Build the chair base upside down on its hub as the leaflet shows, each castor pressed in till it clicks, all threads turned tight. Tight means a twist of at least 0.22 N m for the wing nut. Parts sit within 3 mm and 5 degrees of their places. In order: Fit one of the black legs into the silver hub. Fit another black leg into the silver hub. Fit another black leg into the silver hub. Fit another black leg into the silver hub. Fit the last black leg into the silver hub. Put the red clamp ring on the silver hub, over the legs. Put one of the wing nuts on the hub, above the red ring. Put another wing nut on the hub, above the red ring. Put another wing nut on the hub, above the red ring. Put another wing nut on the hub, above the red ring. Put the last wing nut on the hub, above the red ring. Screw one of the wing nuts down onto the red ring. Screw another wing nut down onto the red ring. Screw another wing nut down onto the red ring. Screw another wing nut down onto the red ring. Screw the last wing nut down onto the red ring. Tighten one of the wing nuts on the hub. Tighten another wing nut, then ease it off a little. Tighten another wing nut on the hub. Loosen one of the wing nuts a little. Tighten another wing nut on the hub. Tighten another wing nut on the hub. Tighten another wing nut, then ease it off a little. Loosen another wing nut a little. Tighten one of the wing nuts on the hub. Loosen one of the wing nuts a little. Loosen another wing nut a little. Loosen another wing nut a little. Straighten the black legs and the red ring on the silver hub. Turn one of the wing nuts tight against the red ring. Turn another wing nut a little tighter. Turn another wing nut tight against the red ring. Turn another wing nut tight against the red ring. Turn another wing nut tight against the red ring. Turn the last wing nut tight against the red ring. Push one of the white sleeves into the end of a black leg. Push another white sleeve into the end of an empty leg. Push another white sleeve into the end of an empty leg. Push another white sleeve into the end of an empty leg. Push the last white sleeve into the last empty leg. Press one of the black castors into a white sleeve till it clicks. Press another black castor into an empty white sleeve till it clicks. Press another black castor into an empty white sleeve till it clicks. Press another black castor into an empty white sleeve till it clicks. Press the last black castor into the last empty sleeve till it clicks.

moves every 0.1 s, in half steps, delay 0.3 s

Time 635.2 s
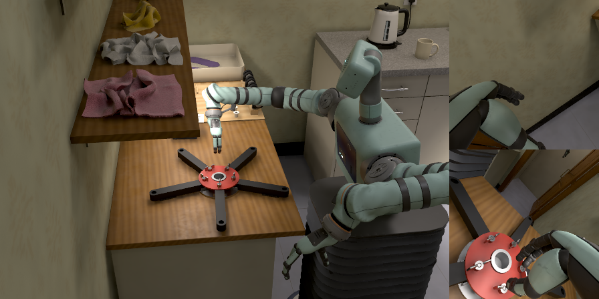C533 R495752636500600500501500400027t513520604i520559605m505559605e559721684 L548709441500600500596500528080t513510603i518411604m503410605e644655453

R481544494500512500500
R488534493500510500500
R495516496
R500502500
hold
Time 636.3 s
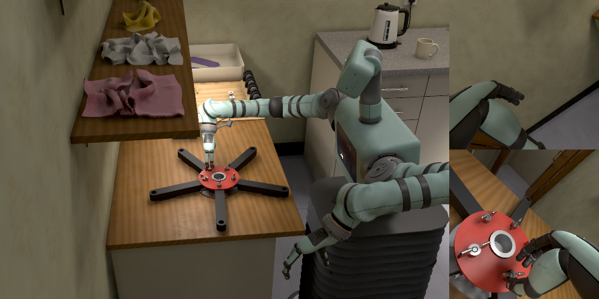C533 R488767634500600501488501401026t513520604i520558605m505559605e557730679 L548709441500600500596500528080t513510603i518411604m503410605e644655453

R500508500500504500500t500501500i500499500m500499500
R502502499500524500500t500498500i500501500e515514504
R502498499501544502500t500496501
R502496499501560502500
R502496499498572501500
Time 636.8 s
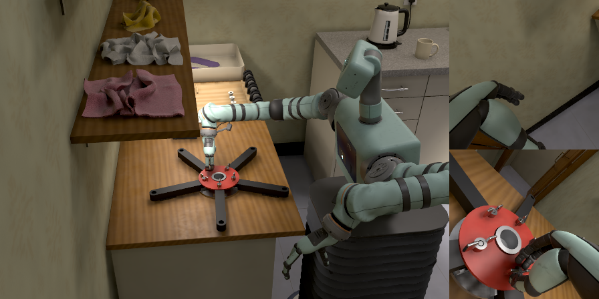C533 R488771634500600500489500401016t513526603i520554605m505555604e558732678 L548709441500600500596500528080t513510603i518411604m503410605e644655453

R502498499498576501500m500499500
R501498497498576501500e528506512
R499498498498576501500
R499498498498574501500t506501500m499497499e509516496
R499498498498570501500t507502500
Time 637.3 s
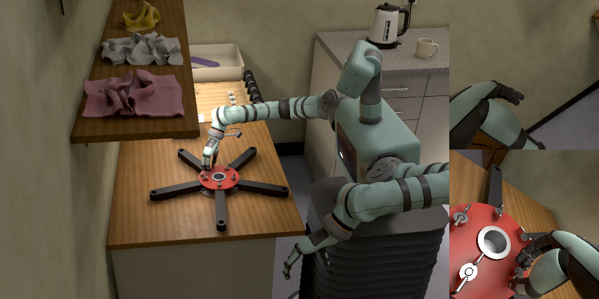C533 R489771633500600501436501423023t510522604i520556605m506558606e567734684 L549709441500600500596500529080t513510603i518411604m503410605e644655453

R499498498498564501500t509503501m498496499
R500498500500554500500t511503501
R500498500500542500500t512504500
R500498500501524502500t514505500m498495498
Rt515506500
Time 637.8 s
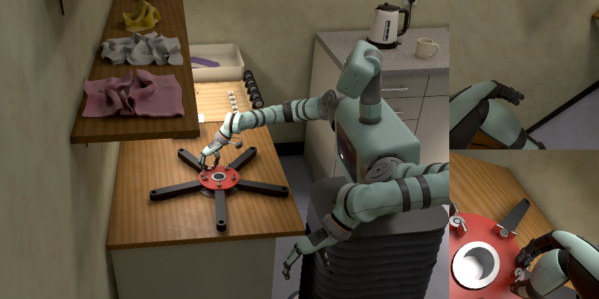C533 R488771633499600500402499480024t505520604i520556605m507558606e569738683 L548709441500600500596500529080t513510603i518411604m503410605e644655453

R502496503500504500500t516507499m497494498
Rt517508499
R501496502500498500500t518508499
R502498503502474499500t519509498m497493497
R503498505502450499500t521506498i500503500m497496497
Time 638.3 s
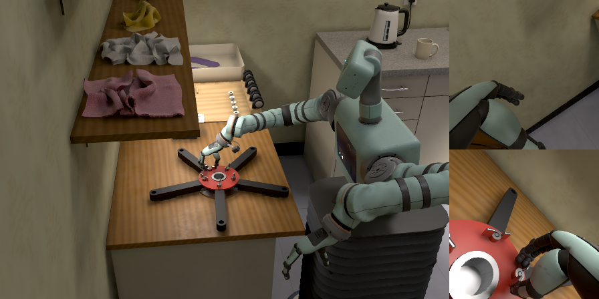C533 R488771632499600500400499498025t505519604i520556605m507558606e568740681 L548709441500600500596500528080t513510603i518411604m503410605e644655453

R503496505500442500500t520501498i500508500m497502498e509480516
R503496505500444500500t518499498m497503498
R502496503500454500500t514498498m498504499
R501494502500464500500t508499499m498503500
R500494500500476500500t494497501m501503501
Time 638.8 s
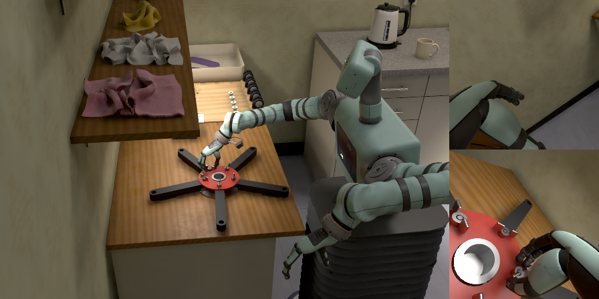C533 R488771633499600501406499465026t515520604i520559605m505558604e570736684 L548709441500600500596500528080t513510603i518411604m503410605e644655453

R500492500500488500500t489496502m502502501
Rt488497501m503501501
Rt490498501
R503498501500500500500
Rt497500500
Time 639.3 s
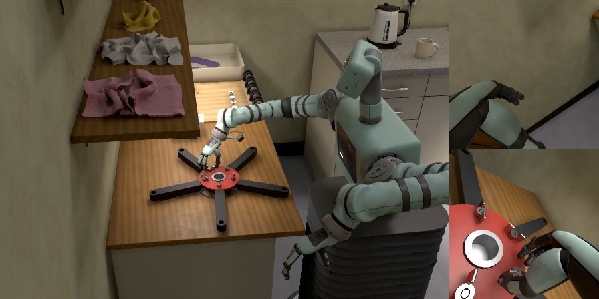C533 R488771634499600500421499438035t522516604i520564605m504563604e569733685 L548709441500600500596500528080t513510603i518411604m503410605e644655453

R503494501
R503484501
R502472499t500503500i500498500m500498500
R501464497500504500500t500505500i500496500m500496500
R499464491500510500500t500505500i500496500m500496500
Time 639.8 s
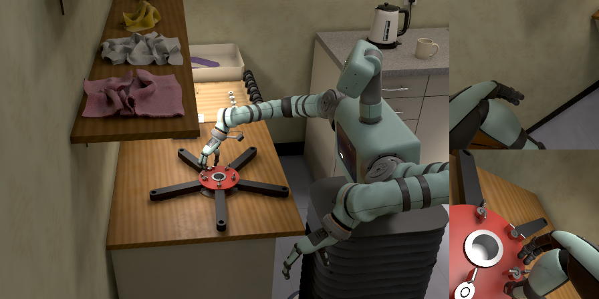C533 R488770634499600500422499438037t513514605i520564605m505564605e569732685 L548709441500600500596500528080t513510603i518411604m503410605e644655453

R495474479500522500500t500505500i500496500m500496500
R493486468500534500500t500504500i500496500m500496500
R489492456500544500500t500502499i500499500m500499500e468518471
R487496449500550500500t500507498i500498499m500497499e460526459
R489498452500548500500t500501500i500501500m500500501
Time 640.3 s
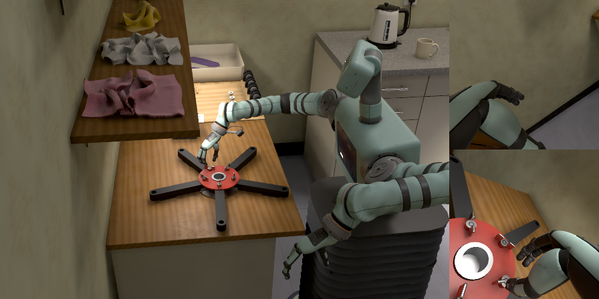C533 R487763631499600501416500446027t513520605i520559605m505559605e566729686 L548709441500600500596500529080t513510603i518411604m503410605e644655453

R492500460498542501500t500504500i500498500m500498500
R495512475498530501500t500506499i500496500m500497499
R497522485500516500500t500498501i500500501m500499500
R501516494500508500500i500501501
hold
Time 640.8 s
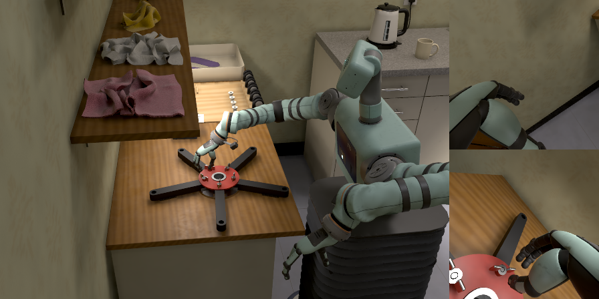C533 R484763619500600501401500486020t513524604i520557605m505557605e557734676 L548709441500600500596500528080t513510603i518411604m503410605e644655453

R503498501t500498500m500501500
hold
hold
R501504502
R501512502
R500516500500498500500
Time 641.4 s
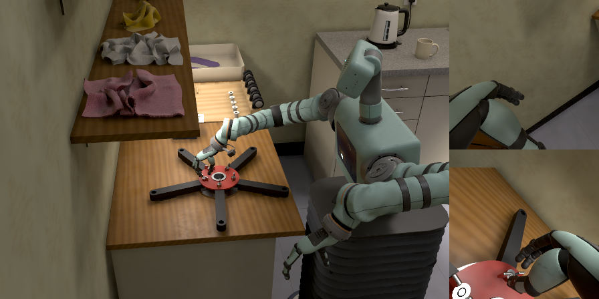C533 R483766617500600500400500494021t513523605i520557606m505556605e556736673 L548709441500600500596500528080t513510603i518411604m503410605e644655453

R502514499
R503510501
R501506502500504500500
R500502500500522500500
R500500500498542501500
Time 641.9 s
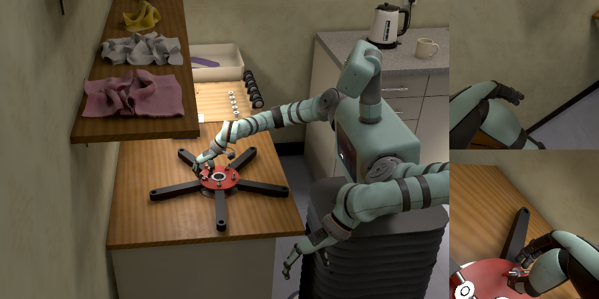C533 R483770617500600500400500493021t513523604i520557606m505556605e556738673 L548709441500600500596500528080t513510603i518411604m503410605e644655453

R500498500501560502500
R500496500501570502500
R498496501500572500500m500499500
R499496503500570500500
R501496502503558501500
